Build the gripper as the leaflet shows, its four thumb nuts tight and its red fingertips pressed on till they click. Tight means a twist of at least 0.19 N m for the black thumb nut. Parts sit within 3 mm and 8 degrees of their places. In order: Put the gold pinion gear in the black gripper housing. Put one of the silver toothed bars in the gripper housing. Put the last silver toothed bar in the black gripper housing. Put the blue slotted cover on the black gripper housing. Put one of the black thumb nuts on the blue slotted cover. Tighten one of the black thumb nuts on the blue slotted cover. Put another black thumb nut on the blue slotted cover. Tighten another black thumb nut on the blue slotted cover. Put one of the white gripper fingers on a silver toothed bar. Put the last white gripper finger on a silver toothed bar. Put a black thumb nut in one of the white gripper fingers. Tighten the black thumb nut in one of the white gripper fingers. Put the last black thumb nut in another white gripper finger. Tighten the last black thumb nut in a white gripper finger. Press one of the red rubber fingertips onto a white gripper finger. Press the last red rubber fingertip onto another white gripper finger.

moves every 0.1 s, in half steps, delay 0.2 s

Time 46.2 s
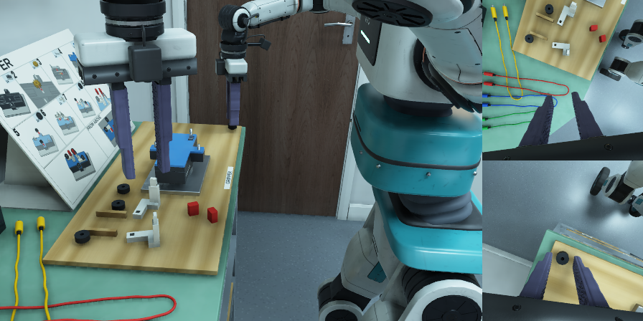C527 R498610526500600500519500402038e557531571 L473568376500600500589500545034e528499325

R500502500
R500500500501500502462
hold
R500500500
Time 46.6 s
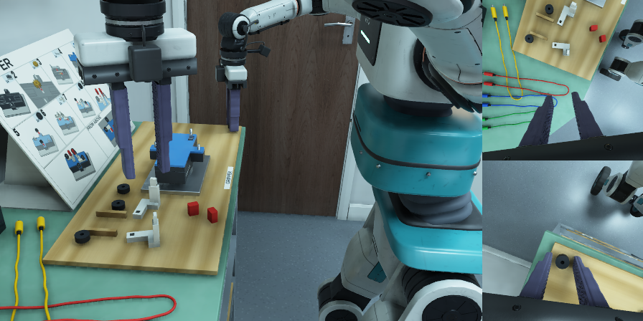C527 R498613526500600500519500402038e556533571 L473568376500600500589500545034e528499325

hold
hold
hold
hold
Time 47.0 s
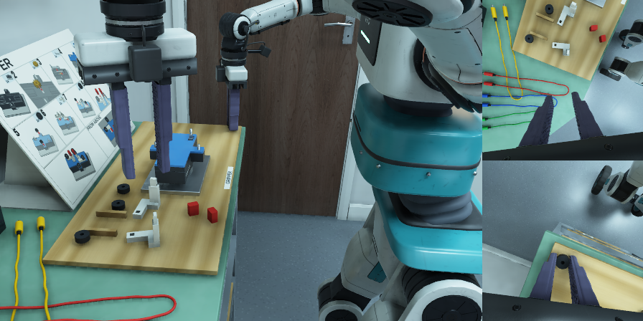C527 R498613526500600500519500402023e556533571 L473568376500600500589500545034e528499325

hold
R499478498500498500500
R497454492499496498500
R493440471499490498500
R487434447500484500500
R481440424502480499500
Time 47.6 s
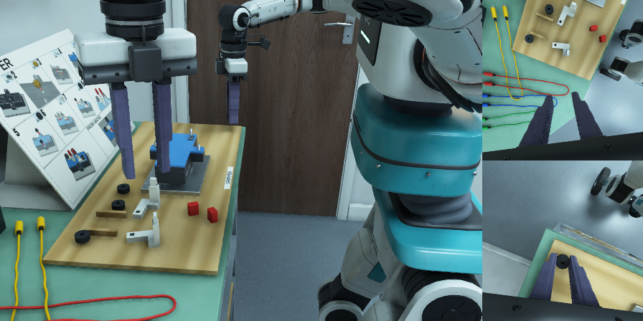C527 R497607524500600500521500402023e556531571 L473568376500600500589500545034e528499325

R475454407500476500500e426474455
R471468397500472500500
R473476393500470500500
R473482393498470501500
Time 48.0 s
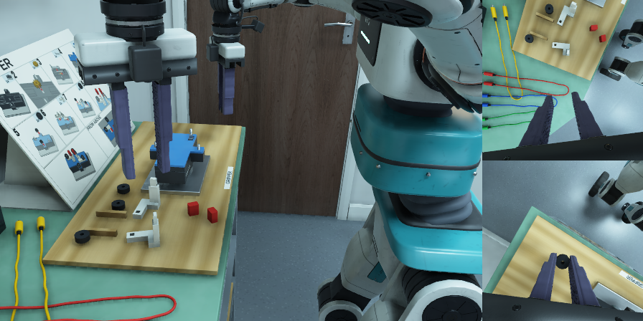C527 R493595506500600500538500407023e544526564 L473568376500600500589500545034e528499325

R472488392498472501500
R472492392498472501500
R473494393498474501500e442490414
R474498402498478501500
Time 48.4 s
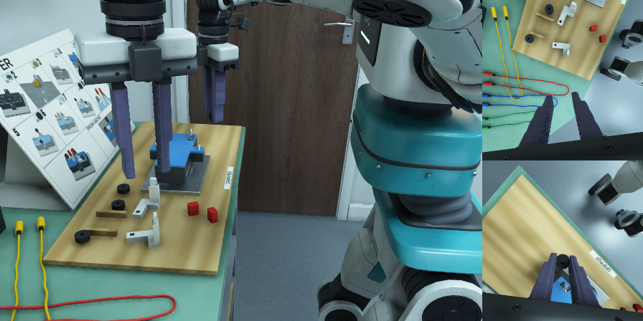C527 R487591482500600501558500418023e527524548 L473568376500600500589500545034e528499325

R478502414498482501500
R484508439498488501500
R490512463499492503500
R495510484
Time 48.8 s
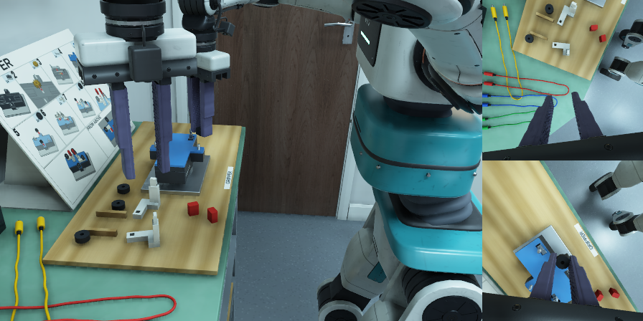C527 R482591461501600500570500429023e516523530 L473568376500600500589500545034e528499325

hold
hold
hold
hold
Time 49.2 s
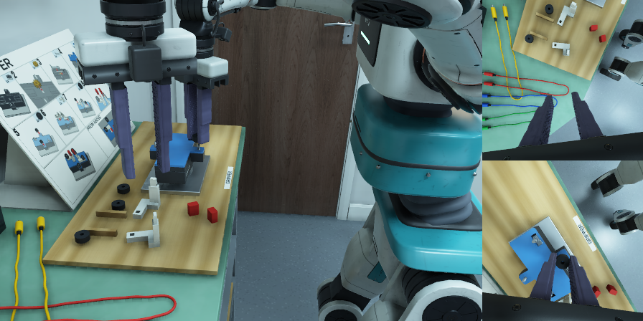C527 R481593458500600500572500430023e514524525 L473568376500600500589500545034e528499325

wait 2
R501504502
R501506502
R500508500
R500508500
R500510500
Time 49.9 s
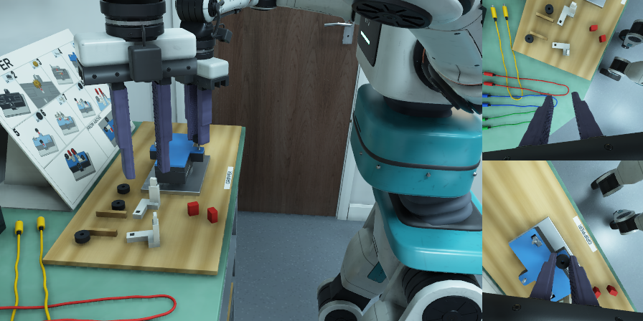C527 R481593458500600500572500430023e514524526 L473568376500600500589500545034e528499325

R500510500
R500508500
R502506499
hold
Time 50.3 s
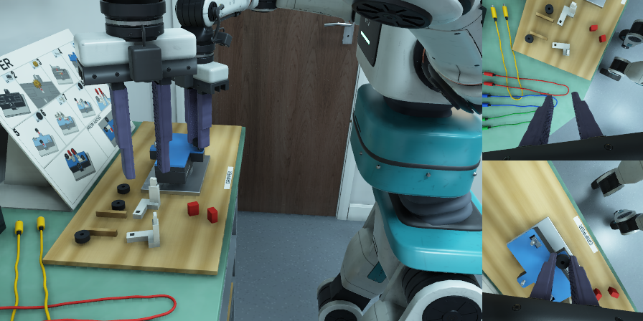C527 R481596458500600500572500430023e514525526 L473568376500600500589500545034e528499325

R500500500
hold
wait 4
R502500499499548498500
R502500499499596498500
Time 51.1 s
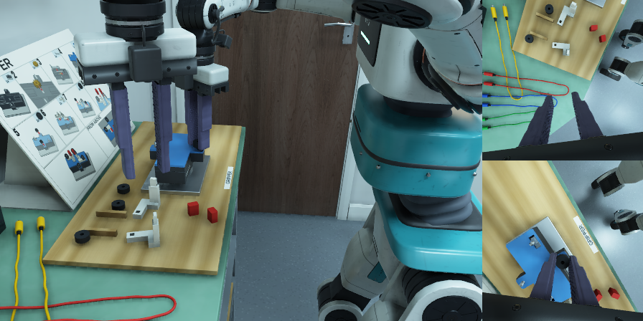C527 R481596458500600500572500430022e514526526 L473568376500600500589500545034e528499325

R502500499499610498500
R502500499499610498500
R502500499499612498500
R502500499499612498500
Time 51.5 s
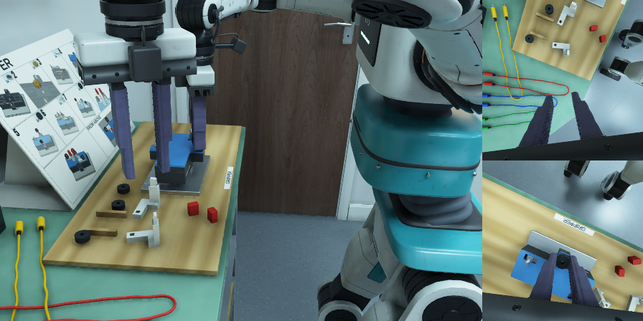C527 R481596458500600500512500401023e514525525 L473568376500600500589500545034e528499325

R503500501499612498500e502490503
R501500502500612500500
R501500502500612500500
R501500502500612500500
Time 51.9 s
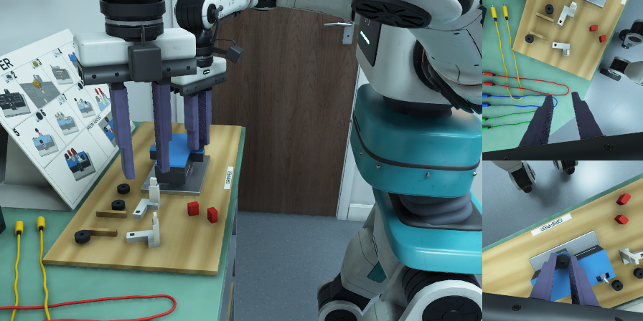C527 R481596458500600500432500427023e514524525 L473568376500600500589500545034e528499325

R503500501500610500500
R503500501500610500500
R503500501500612500500
R501500502500612500500
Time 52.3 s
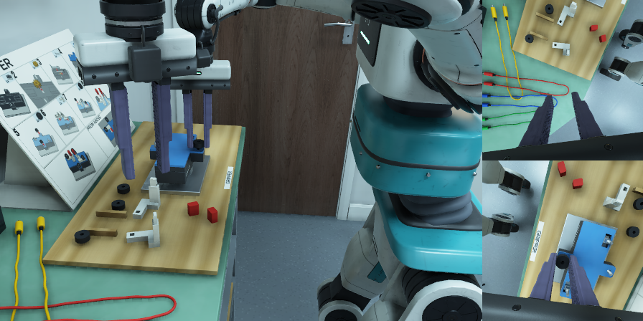C527 R481596458500600500400501503022e514523525 L473568376500600500589500545034e528499325

R503500501500612500500e501486497
R503500501500612500500
R503500501502612499500
R503500501502612499500
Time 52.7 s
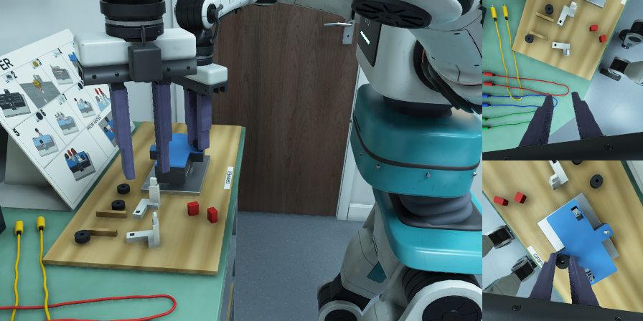C527 R481596458500600499438501578022e514521525 L473568376500600500589500545034e528499325

R503500501502610499500
R503500501502610499500
R503500501502612499500
R503500501502612499500
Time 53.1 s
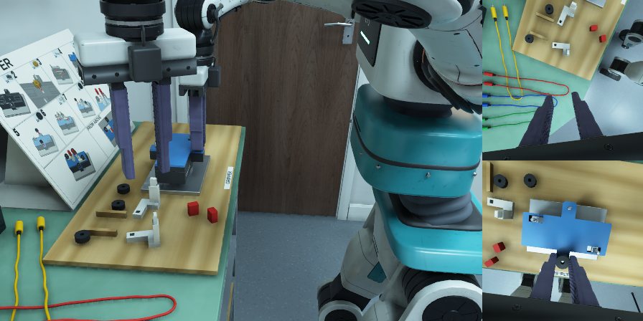C527 R481596458500600500518500598022e515520525 L473568376500600500589500545034e528499325

R503500501502612499500e501484494
R503500501502612499500
R503502501502610499500
R503502501502602499510
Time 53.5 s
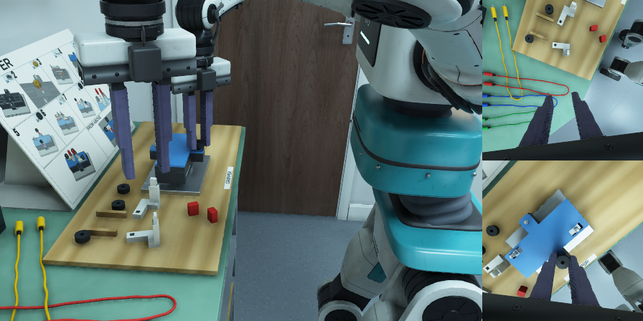C527 R481596458500600500587500550022e515517524 L473568376500600500589500545034e528500325

R503502501502564499509
R503500501501522497500
hold
R498500501500492500500
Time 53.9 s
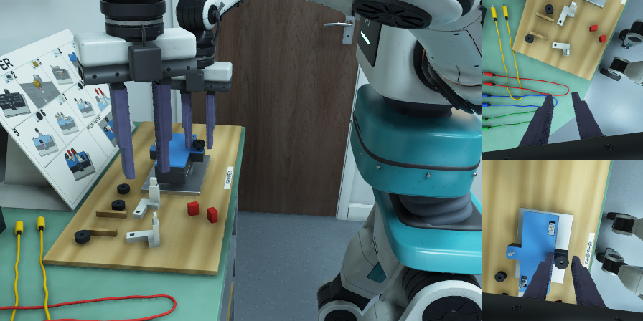C527 R482597458500600500600500492032e515515524 L473568376500600500589500545034e528500325

R498500501500452500500
R500500500500412500500
R500500500498394501500
R499500498498390501500
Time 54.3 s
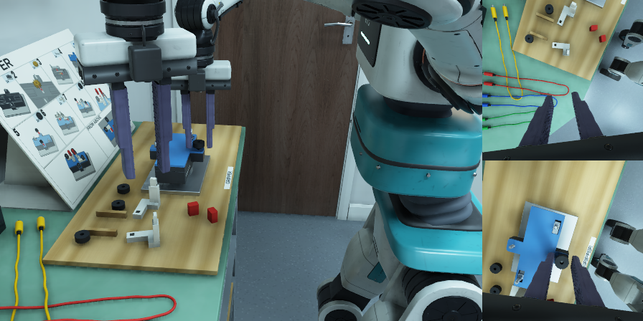C527 R482596458501600500599499517031e515516524 L473568376500600500589500545034e528500325

R500500500500390500500
R500500500500390500500e499502498
R497500499500390500500
R499500498498392501500
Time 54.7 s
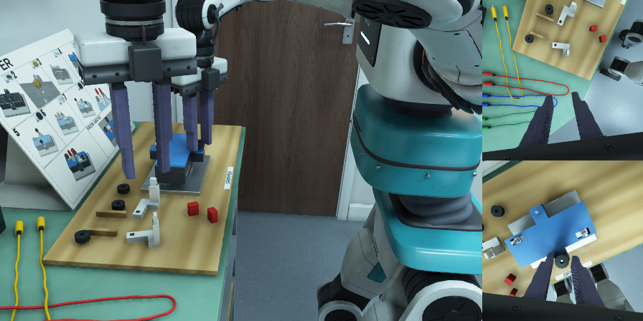C527 R482597458501600500553500585031e515519525 L473568376500600500589500545034e528500325

R500500500498392501500
R501500502500390500500
R500500500500390500500
R499500498500390500500
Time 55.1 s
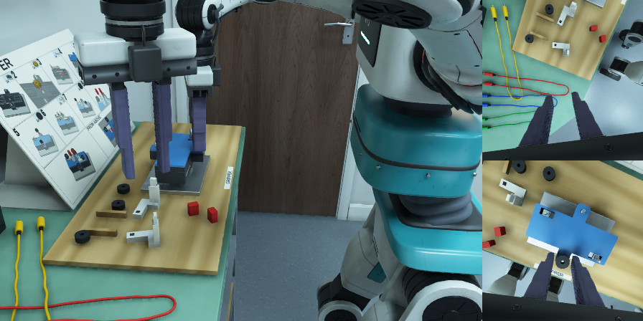C527 R482596458500600500472500596031e515520525 L473568376500600500589500545034e528500325

R500500500500390500500
R500500500500390500500
R500500500500392500500
R500500500500392500500
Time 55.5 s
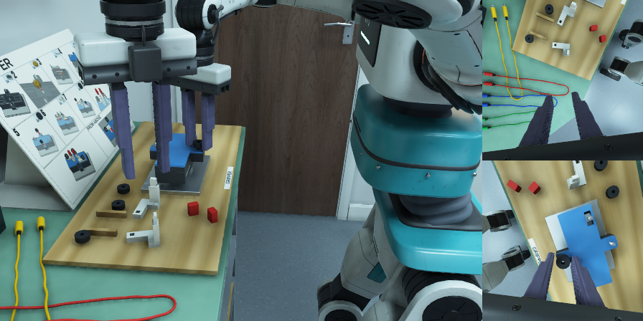C527 R482596458500600500409500542031e514522525 L473568376500600500589500545034e528500325

R500500500499390498500e500500500
R500500500499390498500
R500500500500390500500
R501502502500390500500
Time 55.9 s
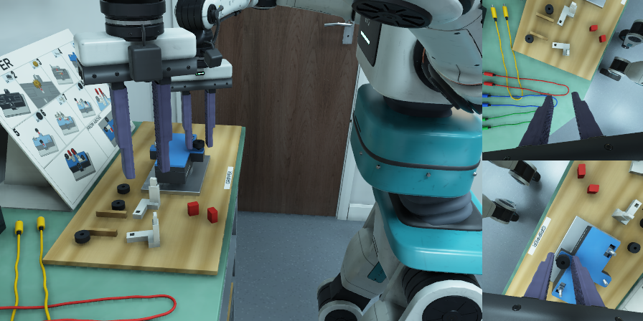C527 R481596458501600500408501461031e514524525 L473568376500600500589500545034e528499325

R500500500500392500500
R500500500500392500500
R500500500500390500500
R500500500500390500500
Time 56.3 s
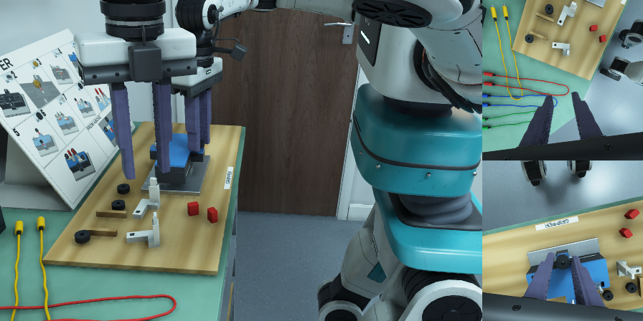C527 R482596458500600500468500405031e514525525 L473568376500600500589500545034e528499325

R500500500500390500500
R500500500500398500469
R500500500500438500500
R500500500500480500500
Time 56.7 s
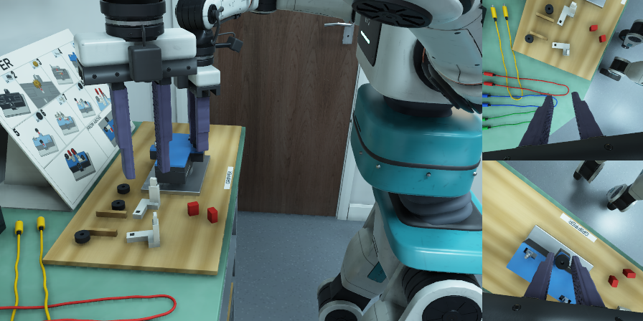C527 R482597458500600500550500413031e514526526 L473568376500600500589500545034e528499325

hold
hold
hold
hold
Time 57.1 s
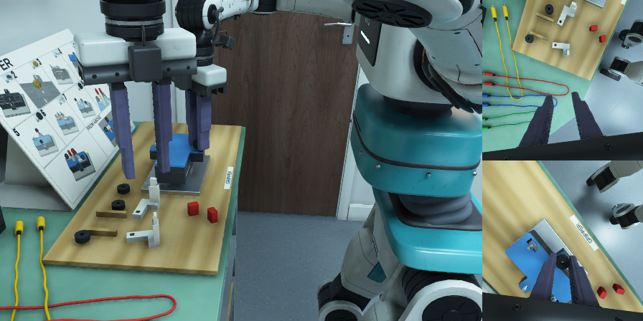C527 R481597458500600500564500423023e514527526 L473568376500600500589500545034e528499325

hold
R500500500500546500500e501494502
R500500500500594500500
R500500500500608500500
R500500500500610500500
R500500500500610500500e501492502
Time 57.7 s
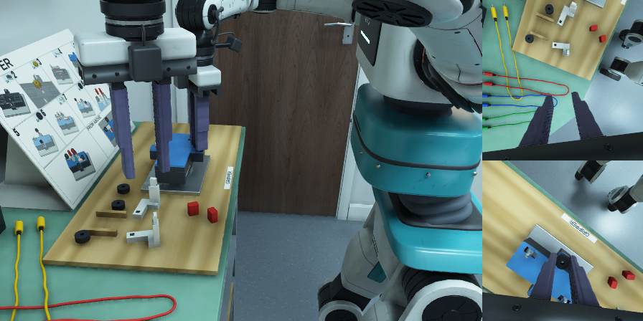C527 R481597458500600500534500406022e514526526 L473568376500600500589500545034e528499325

R500500500500610500500
R500500500500610500500
R501500502500610500500
R501500502500608500500
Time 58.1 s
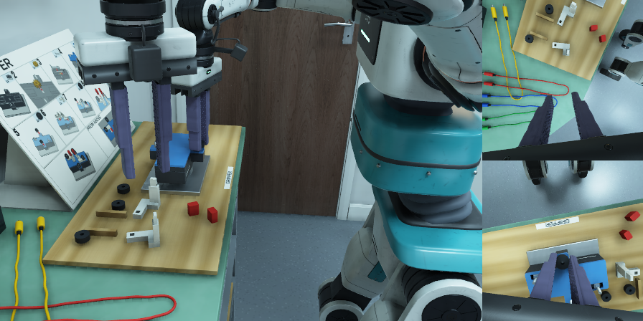C527 R481597458500600500452500412022e514525525 L473568376500600500589500545034e528499325

R501500502502608499500e501488497
R501500502502610499500
R501500502500610500500
R501500502500610500500
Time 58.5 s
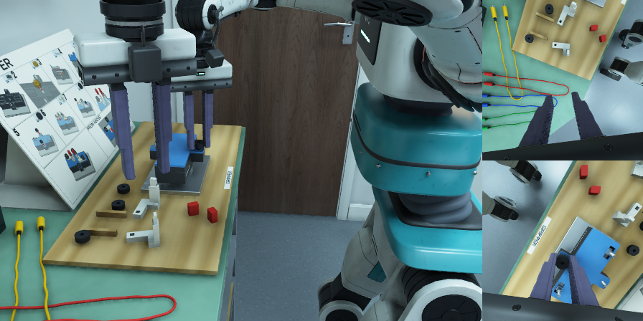C527 R481597458500600500403500477022e514524525 L473568376500600500589500545034e528499325

R501500502502610499500
R501500502502610499500
R503500501500610500500
R503500501500610500500e502486499
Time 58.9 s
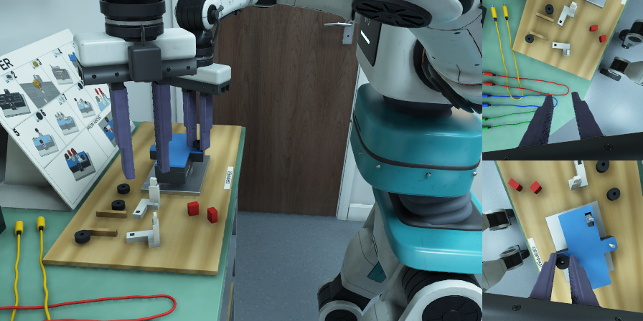C527 R481597458500600500419500558022e514522525 L473568376500600500589500545034e528499325

R503500501502610499500
R503500501500608500500
R503500501500608500500
R503500501499610498500
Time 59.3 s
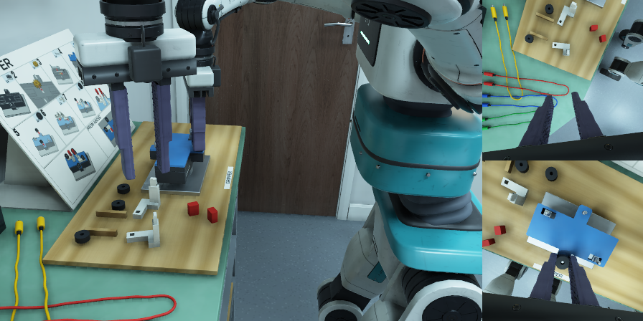C527 R481597458500600500490500600022e514520525 L473568376500600500589500545034e528499325

R503500501500610500500
R503500501502610499500e501484494
R503500501499610498500
R502500499500610500500
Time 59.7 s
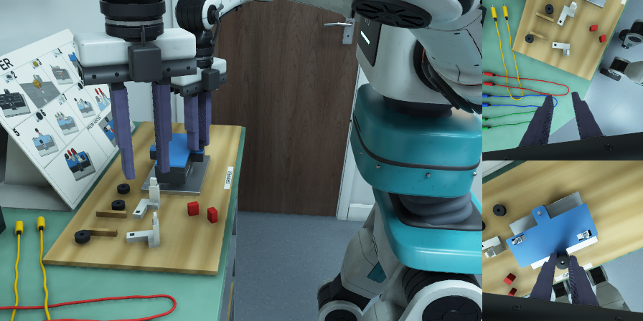C527 R481597458500600500568500574022e515519525 L473568376500600500589500545034e528499325

R502500499502602499510
R502500499500562500509
R502500499500520500500
hold
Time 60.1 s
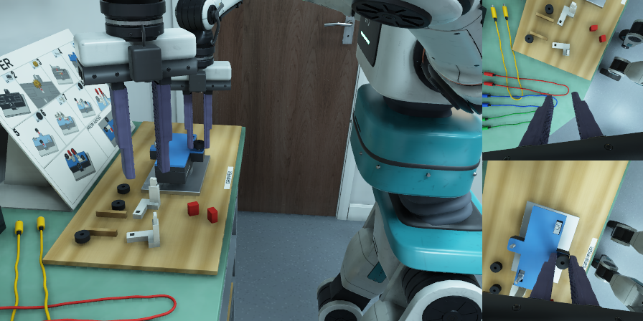C527 R481597458500600500600500500022e515516524 L473568376500600500589500545034e528499325

hold
hold
hold
hold
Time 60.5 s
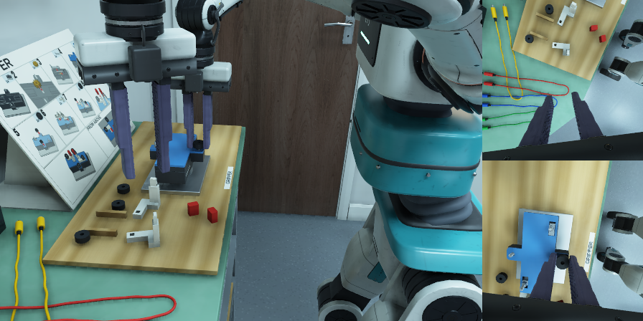C527 R481597458500600500600500491022e515515524 L473568376500600500589500545034e528499325

R498500501500492500500
R500500500500454500500
R500500500500412500500
R500500500500394500500
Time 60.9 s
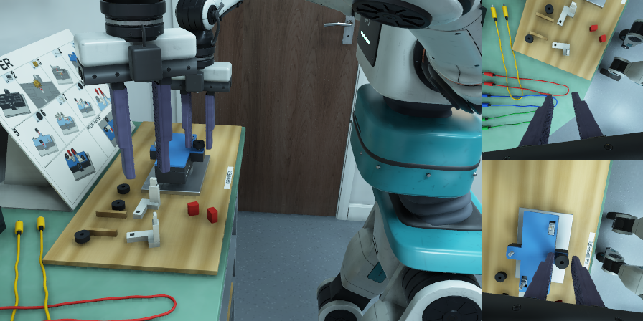C527 R482597458500600500600500494031e515516524 L473568376500600500589500545034e528499325

R498500501500390500500
R500502500500390500500
R500500500500390500500
R500500500500390500500
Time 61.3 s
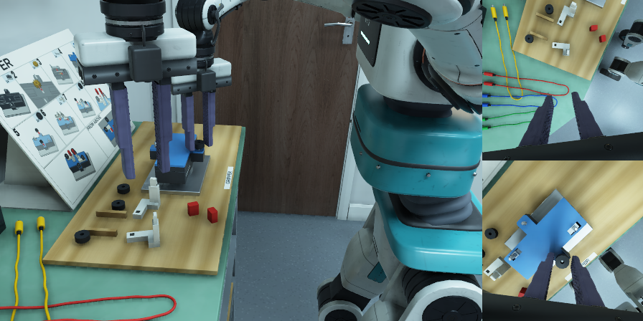C527 R482597458500600500577500564031e515518524 L473568376500600500589500545034e528499325

R500500500500392500500e500500500
R500500500500392500500
R500500500499390498500
R500500500499390498500
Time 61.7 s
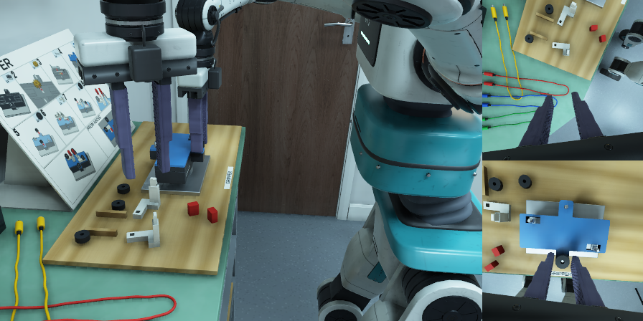C527 R482597458500600500504500600031e514520525 L473568376500600500589500545034e528499325

R498500501498390501500
R500500500498390501500
R502500499500392500500
R500500500500392500500
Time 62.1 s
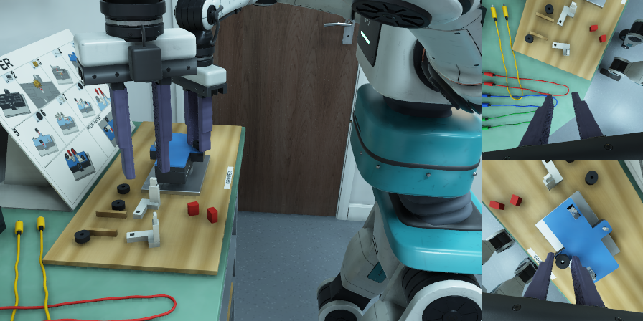C527 R481597458500600500427500569031e514522525 L473568376500600500589500545034e528499325

R500500500500390500500
R500500500500390500500
R500500500500390500500
R500500500500390500500
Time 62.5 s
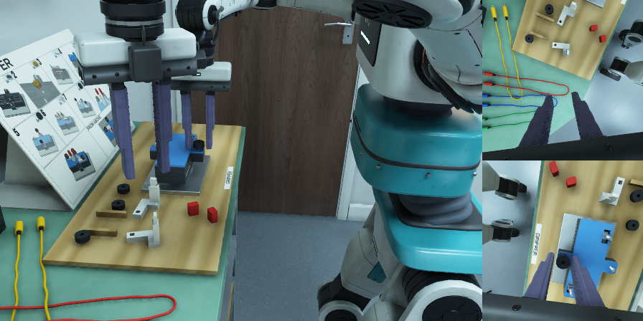C527 R482597458500600500400500491031e514524525 L473568376500600500589500545034e528499325

R500500500500392500500e500500500
R500500500500392500500
R500500500500390500500
R500500500500390500500
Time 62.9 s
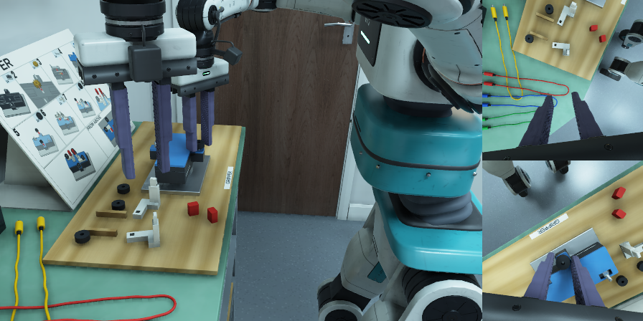C527 R482597458500600500440500420031e514525526 L473568376500600500589500545034e528499325

R500500500500390500500
R500500500500390500500
R500500500500398500469
R500500500500438500500
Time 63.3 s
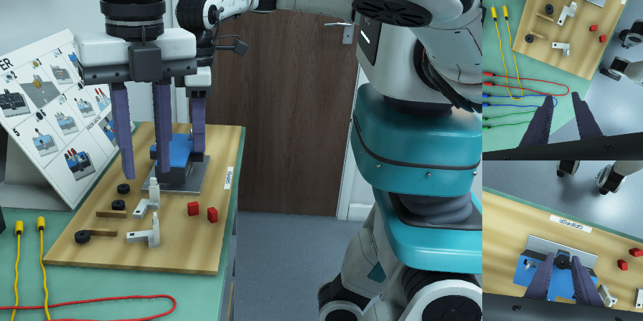C527 R482597458500600500521500402031e514526526 L473568376500600500589500545034e528499325

R500500500500480500500
hold
hold
hold
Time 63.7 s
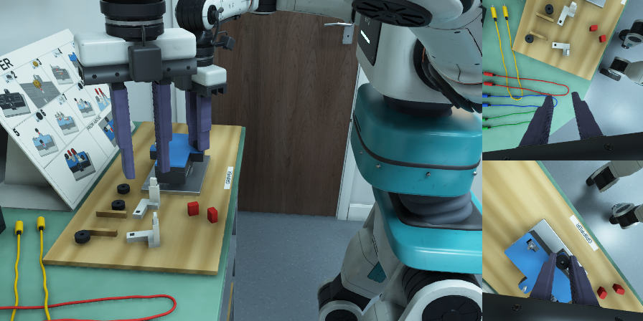C527 R482597458500600500564499424023e514527526 L473568376500600500589500545034e528499325

R500500500500546500500
R500500500500594500500e499488496
R500500500500610500500
R500500500500610500500
R500500500500608500500
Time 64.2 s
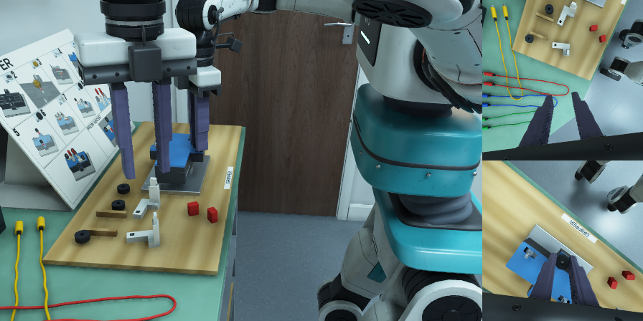C527 R482597458500600500534500406022e514526526 L473568376500600500589500545034e528500325

R500500500502610499500
R500500500502610499500
R501500502500610500500
R501500502500610500500
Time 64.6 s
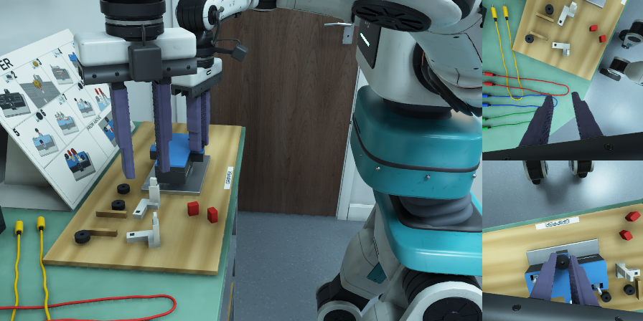C527 R482597458500600500452500412022e514525525 L473568376500600500589500545034e528500325

R501500502502610499500
R501500502502610499500
R501500502500608500500
R501500502499608498500e501490502
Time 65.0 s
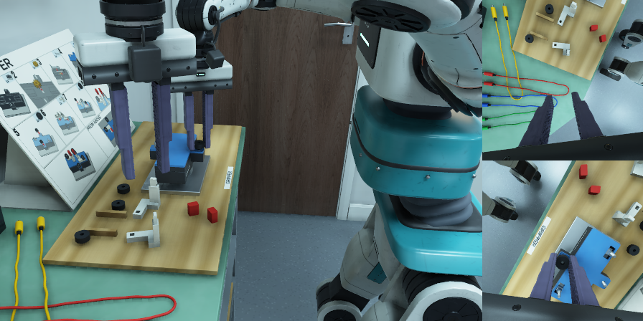C527 R481597458500600500402500478022e514524525 L473568376500600500589500545034e528500325

R501500502501610497500
R502500503502610499500
R504500502500610500500
R504500502499610498500
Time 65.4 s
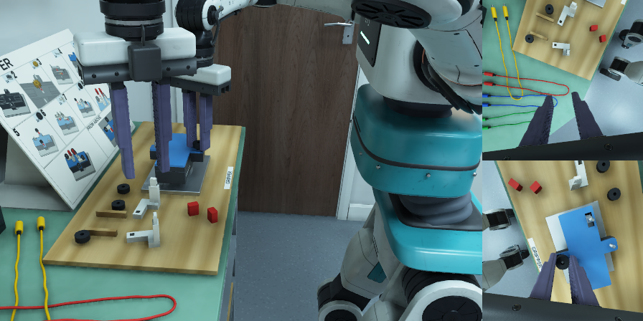C527 R481597458500600500419500558022e514522525 L473568376500600500589500545034e528499325

R503500501499610498500
R503500501500610500500
R503500501500610500500e501488497
R503502501499608498500
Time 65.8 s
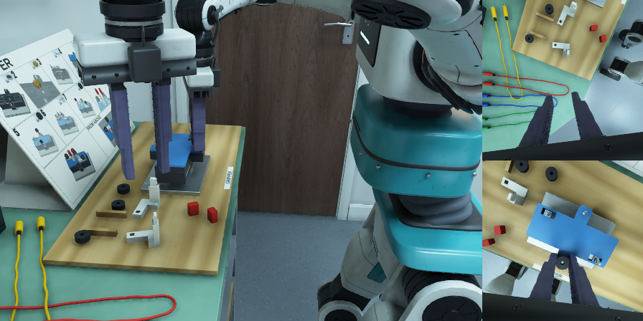C527 R481597458500600500490500599022e514521525 L473568376500600500589500545034e528500325

R504502499500608500500
R504502499500610500500
R504502499499610498500e501482494
R502502499500610500500
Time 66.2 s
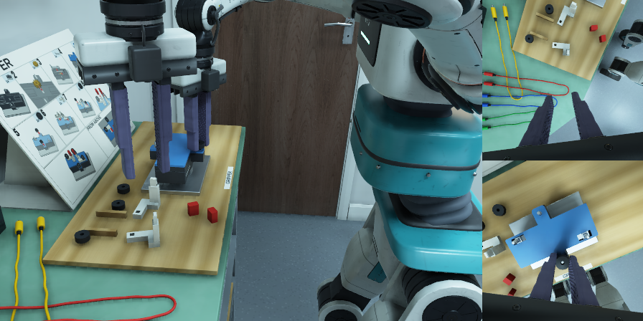C527 R481597458500600500567500574022e515519525 L473568376500600500589500545034e528499325

R502502499500602500510
R502502499500562500509
R502502499500520500500
hold
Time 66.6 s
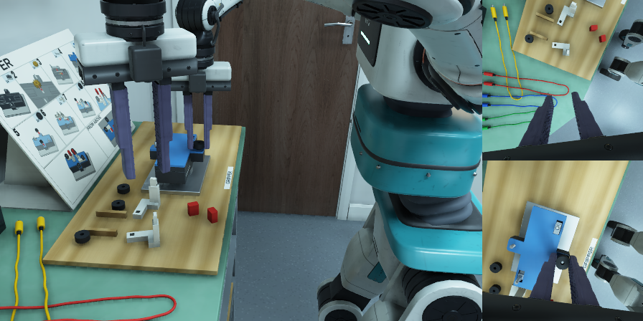C527 R481597458500600500600500500022e515516524 L473568376500600500589500545034e528499325

R500500500500492500500
R500498500500452500500
R500498500500412500500
R500500500500394500500
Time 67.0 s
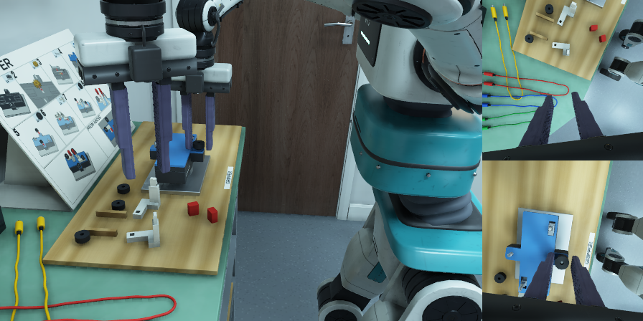C527 R482597458500600500600500494031e515515524 L473568376500600500589500545034e528499325

R498500501500390500500
R500500500500390500500
R500500500500390500500
R499500498500390500500
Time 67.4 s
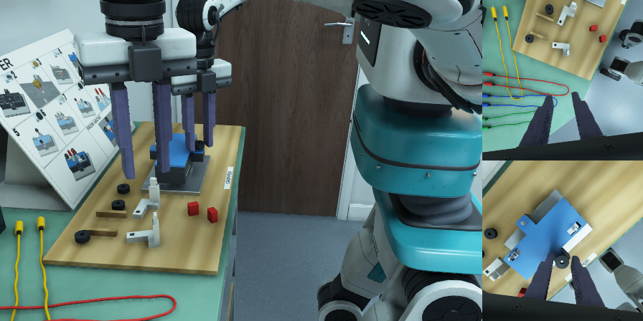C527 R482597458500600500577500564031e515518524 L473568376500600500589500545034e528499325

R500500500500392500500
R500500500500392500500
R500500500500390500500
R500500500499390498500
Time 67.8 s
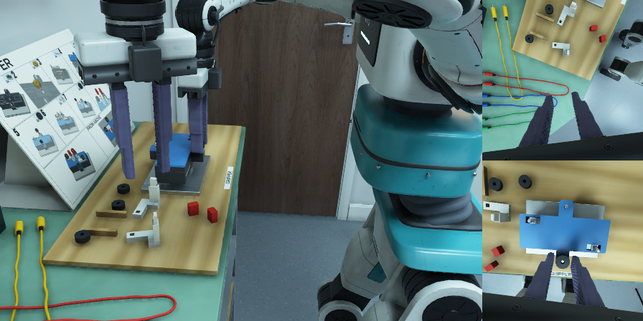C527 R482597458500600500504500600031e514521525 L473568376500600500589500545034e528499325

R500500500499390498500
R500500500500390500500e500500500
R500500500500392500500
R500500500500392500500
